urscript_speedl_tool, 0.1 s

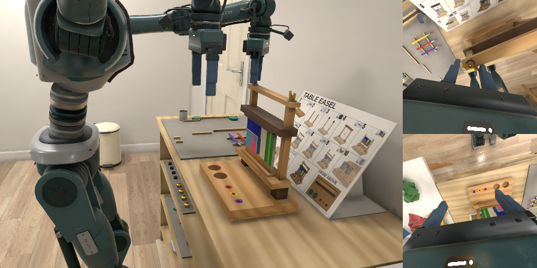R 9 130 713, 0 100 0, -26 0 96, 110. L 176 153 992, 0 100 2, -37 2 -93, 44. Base. Camera 483, 1 33 94, 100 -4 0

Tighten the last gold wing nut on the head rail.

speedl(in_tool([0.000, 0.000, 0.000, 0.00, 0.00, 0.00]), a=5) # right
rq_move(0) # right
speedl(in_tool([-0.001, -0.004, 0.001, 0.00, -0.01, -0.05]), a=5) # left
rq_move(200) # left
set_base([0.000, 0.000, 0.00])
